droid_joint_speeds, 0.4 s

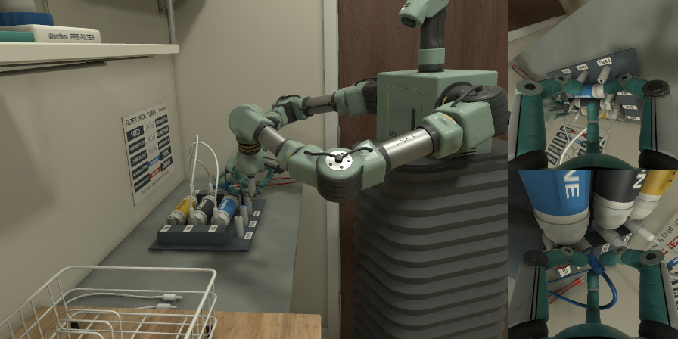R joints 75 58 -92 111 78 -115 149, 525 -428 88, 37 -52 -77, 47 -61 64, 19, tips 0 -17 130, 16 9 130, -16 9 131. L joints 72 4 -60 79 -136 115 103, 504 -104 174, -13 -41 -90, 28 86 -43, 32, tips 0 24 133, 21 -13 132, -21 -13 133. Torso joints 444. Base. Camera 777 1003 552, -23 -93 -27, -96 26 -6

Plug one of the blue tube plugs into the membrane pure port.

[0.15, 0.09, 0.21, -0.29, 0.58, 0.28, -0.61, 0.86, 0.000, 0.000, 0.000, 0.000, 0.000, 0.000, 0.000, 0.000, 0.000, 0.00, 0.00, 0.00, 0.00, 0.00, 0.00, 0.00, 0.77, 0.000, 0.000, 0.000, 0.000, 0.000, 0.000, 0.000, 0.000, 0.000, 0.000, 0.000, 0.000, 0.000]
